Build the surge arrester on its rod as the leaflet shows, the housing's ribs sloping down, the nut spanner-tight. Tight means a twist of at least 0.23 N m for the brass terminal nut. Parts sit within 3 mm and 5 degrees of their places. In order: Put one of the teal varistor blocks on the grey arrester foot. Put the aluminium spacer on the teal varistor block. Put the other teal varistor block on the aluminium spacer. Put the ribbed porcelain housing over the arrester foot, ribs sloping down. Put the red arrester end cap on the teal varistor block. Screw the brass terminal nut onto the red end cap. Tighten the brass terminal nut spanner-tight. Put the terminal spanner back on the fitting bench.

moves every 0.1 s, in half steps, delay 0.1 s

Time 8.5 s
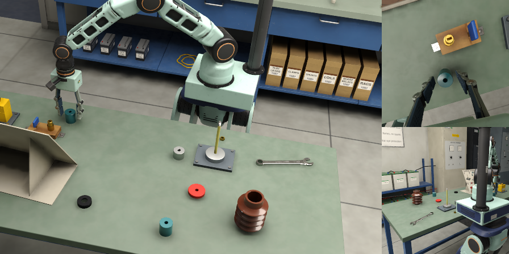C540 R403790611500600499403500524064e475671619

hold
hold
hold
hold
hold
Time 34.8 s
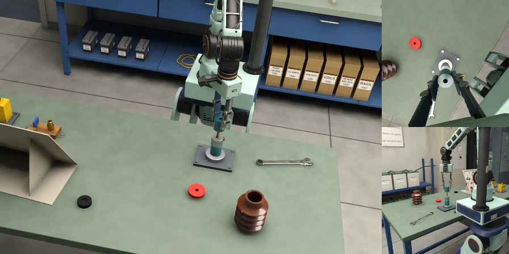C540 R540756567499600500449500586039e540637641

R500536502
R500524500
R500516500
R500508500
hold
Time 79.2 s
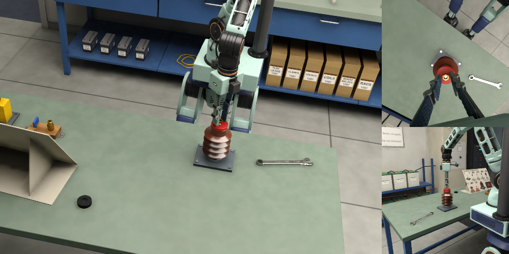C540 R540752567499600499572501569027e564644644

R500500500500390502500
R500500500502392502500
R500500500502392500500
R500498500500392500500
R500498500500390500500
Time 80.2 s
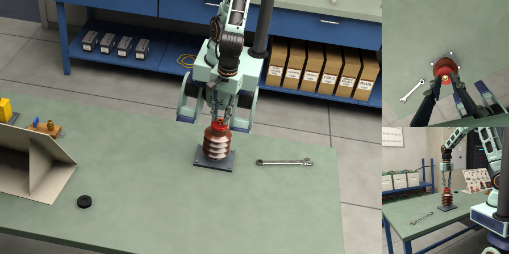C540 R540751567499600498405500531027e555642646

R500500500500390502500
R502500500502392502500
R500500500502392502500e496500498
R500500500500390500500
R500500500500390500500
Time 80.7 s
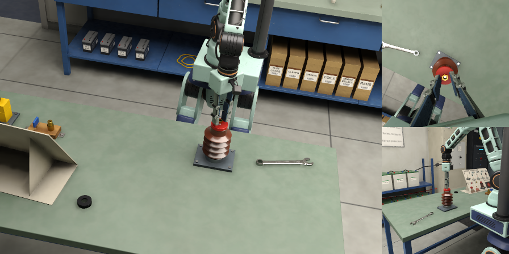C540 R540751567499600499424499435027e552642646

R500500500500390502500
R500500500500390502500
R500500500500390502500
R500500500500392502500
R500500500500390502500
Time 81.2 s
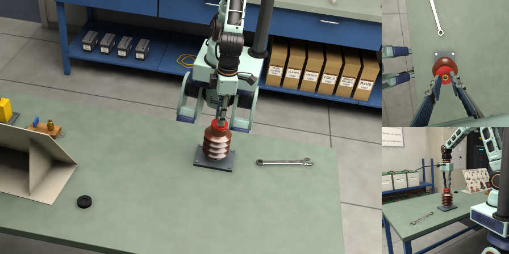C540 R540751567499600499517499402027e549642646

R500500500500392500500
R500500500500414500500
R500500500500444500500
R500500500500474500500
R500500500500492500500
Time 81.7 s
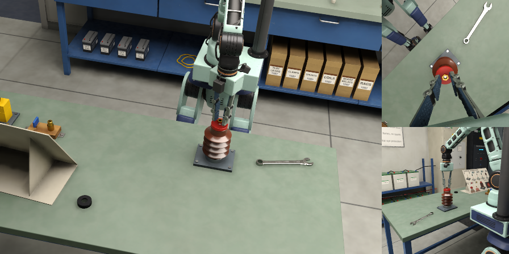C540 R540752567500600499580499441027e547642646

R500500500
R500500500500500500486
hold
hold
hold
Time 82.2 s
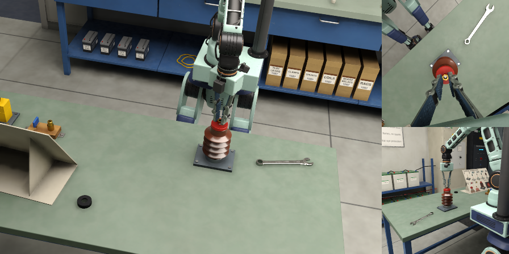C540 R540752567500600499581499442016e546642646

hold
R500500500500512500500
R500500500500530500500
R500500500500560500500
R500500500500590500500e516500500
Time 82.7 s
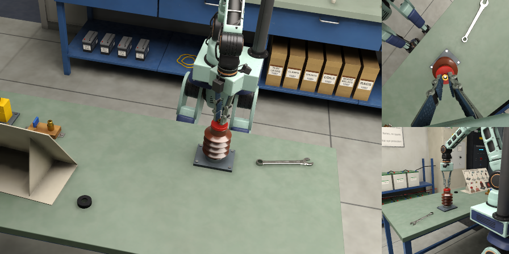C540 R540752567500600499571499429016e547642646

R500500500500606498500
R500500500500610498500
R500500500500610498500
R500500500500608500500
R500500500500610498500
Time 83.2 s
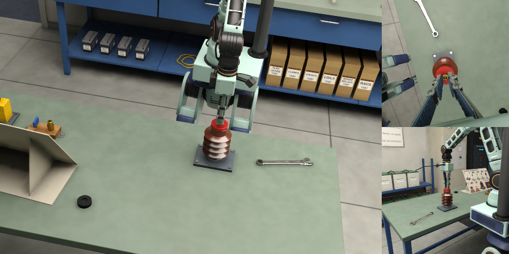C540 R540752567500600499480499402016e550642646

R500500500500610498500
R500500498500610498500
R500500498500610500500
R500500498500610500500
R500500498498608498500
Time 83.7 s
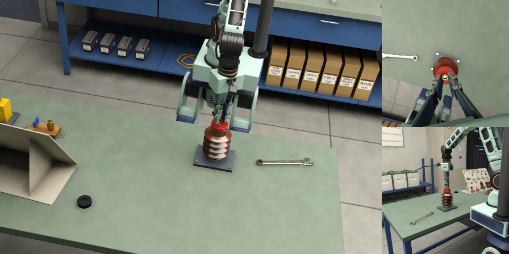C540 R540752567499600499405499468016e552642646

R498500498498610498500e518500498
R498500498500610498500
R498500498500608498500
R498500498500610500500
R498500498500610500500
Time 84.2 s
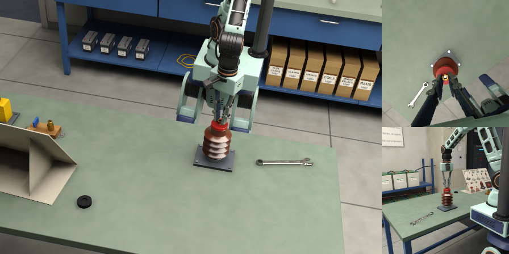C540 R540752567500600499423501564016e556643645

R498500498498610500500
R498500498498608498500
R498500498498610498500
R498500500500612500500
R498500500500610500500e526506496
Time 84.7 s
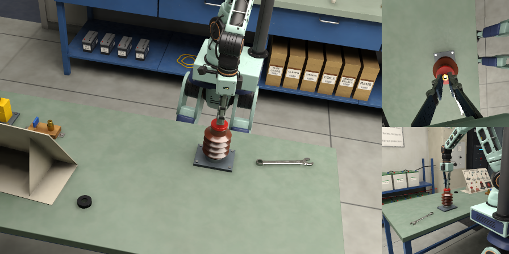C540 R540752567500600499517501599016e560643644

R498500500500608500500
R498500500500606500500
R498500500500584500500
R498500500498556500500
R498500500498528500500
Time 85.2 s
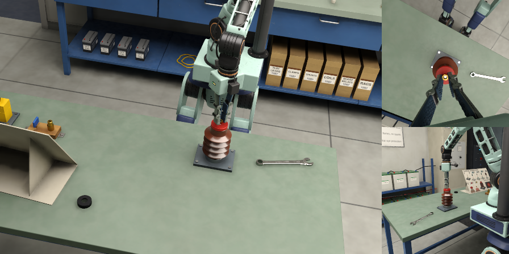C540 R540752567499600499587501549016e566645643

R498500500500510500500
hold
hold
R498500500500500500511
hold
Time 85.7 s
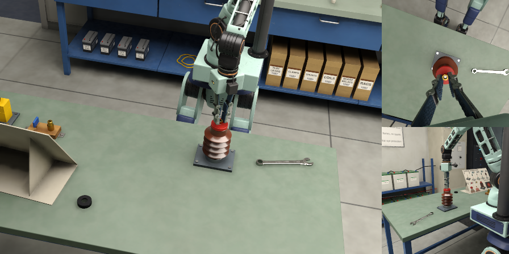C540 R540752567500600499591501541016e567645643

hold
R500500500500498500500
R502500500500492500500
R500500500500480500500
R500500500500456500500
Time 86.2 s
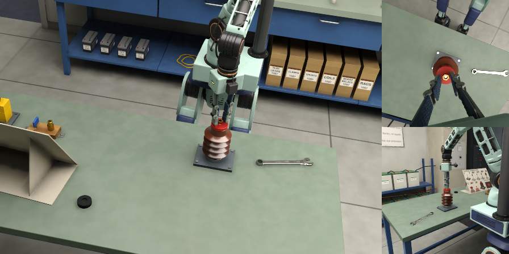C540 R540752567500600499589501545027e567645643

R500500500500424502500
R500500500500402502500
R500500502500392502500
R500500500500390502500
R500500500502390502500
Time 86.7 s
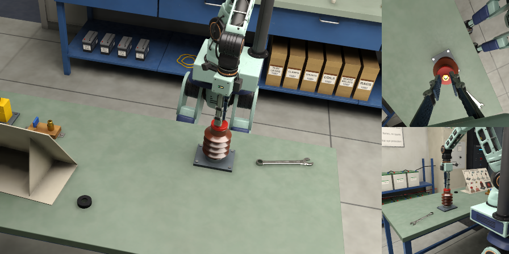C540 R540752567499600498530502596027e562644644

R500498500502390500500
R500500500500392500500
R500500500500390502500
R502500500500390502500
R500500500500390500500e492500502
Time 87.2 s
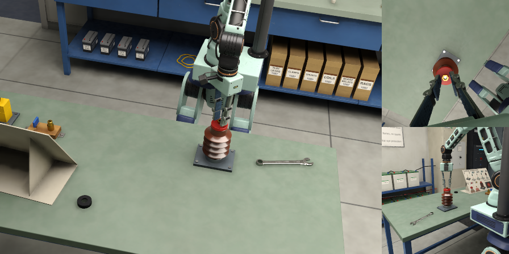C540 R540752567499600499433500574027e557643645

R500500500500392500500
R502500500500390502500
R500500500500392502500
R498500500502392502500
R500500500500390502500
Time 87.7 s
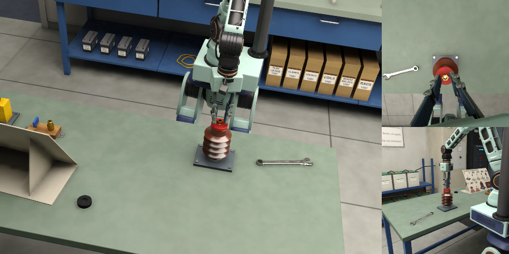C540 R540752567500600499402499481027e554642646

R500500500500390502500
R500500502500390502500
R500500500500390502500
R500500500500390502500
R500500500500392500500
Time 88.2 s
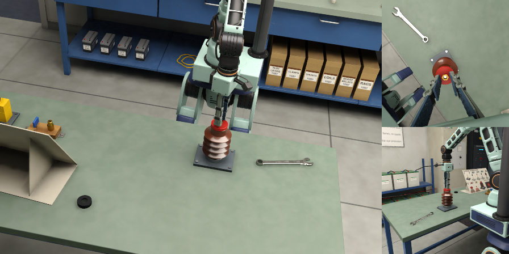C540 R540752567499600499467498406027e550642646

R500500500500392502500
R500500500500390502500
R500500500500392502500
R498500500500404502500
R500500500500430500500e502500498
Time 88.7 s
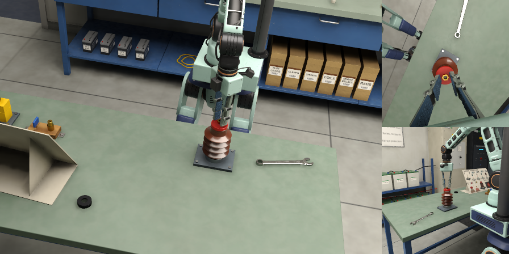C540 R540752567499600498563499422027e547642646

R500500500500458500500
R500500500500482500500
hold
hold
R500500498500502500486
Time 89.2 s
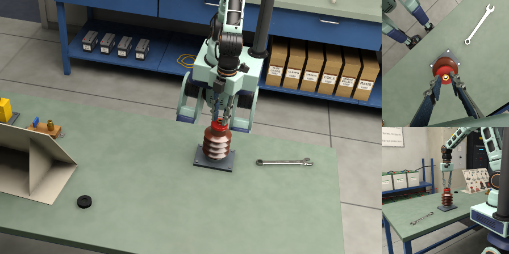C540 R539752567500600499582499442027e547642646

hold
R500500500
hold
R500500502500506500500
R500500502500520500500
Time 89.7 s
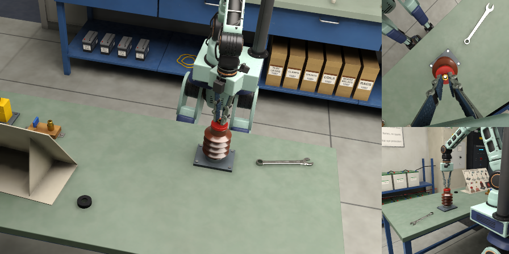C540 R540752567500600498581499441016e547642646

R500500502500542500500
R500500502500576500500
R500500500500598498500
R500500500500608498500
R500500500500610498500
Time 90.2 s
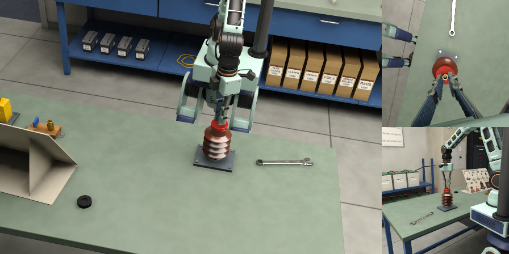C540 R539752567500600498531499405016e549642646

R500500500500610498500
R500500500500608498500
R500500498500610498500
R500500498500610498500
R500500498500608498500
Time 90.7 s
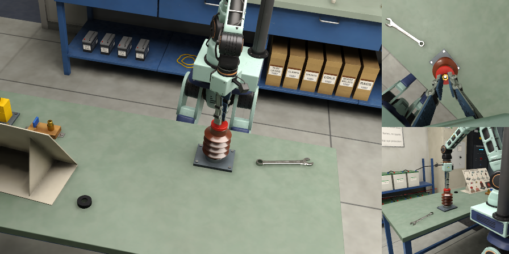C540 R540752567500600499434499425016e551642646

R500500498500610498500
R500500498500610498500
R500500498500610498500e518502496
R498500498500610500500
R498500498500610500500
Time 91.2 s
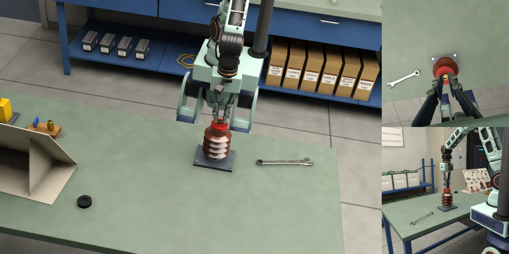C540 R540752568500600499402500519016e554642645

R498500498498610498500
R498500498498610498500
R498500498500608500500
R496500498500608500500
R496500498498610498500
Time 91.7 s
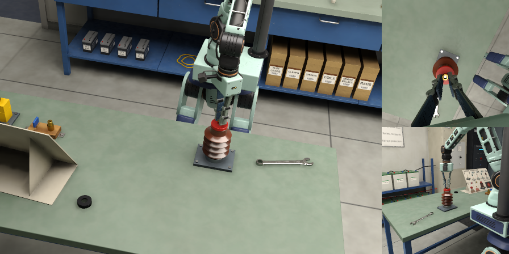C540 R540752567500600499465501594016e558643645

R496500498498610500500e522504498
R496500500500610500500
R496500500500610500500
R496500500500610500500
R496500500500598500500
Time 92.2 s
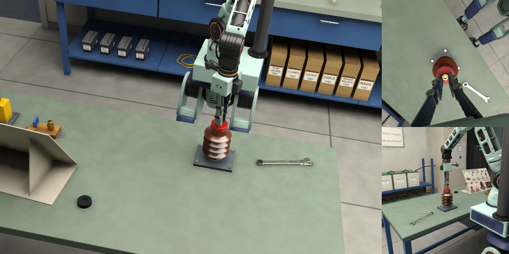C540 R540752567500600499563501577016e563644644

R496500500500570500500
R498500500500542500500
R498500500500518500500
hold
hold
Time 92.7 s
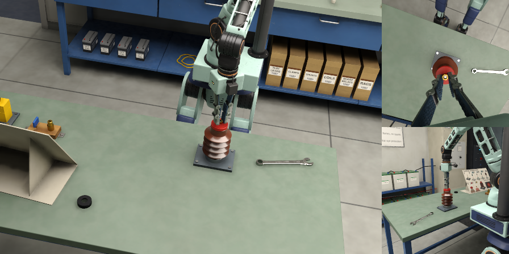C540 R540752567500600499591501541016e566645643

R498500502500498500511
hold
hold
hold
R500500500500494500500
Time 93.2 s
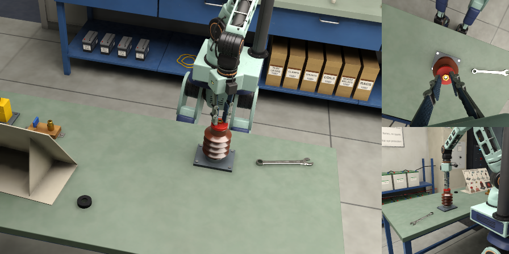C540 R540752567500600499591501541027e566645643

R500500500500480500500
R500500500500458502500
R500500500500424502500
R500500500500400502500
R500500498500392500500
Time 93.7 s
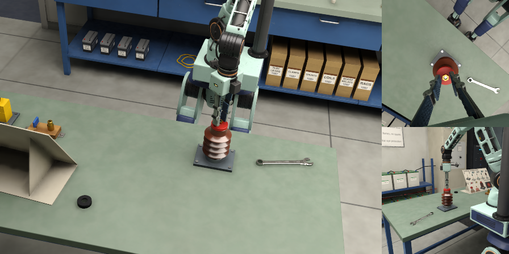C540 R540752567499600499565501576027e564644644

R500500500502390500500
R500500500500390502500e488498502
R500498500500392502500
R502498500500390502500
R500500500500392500500
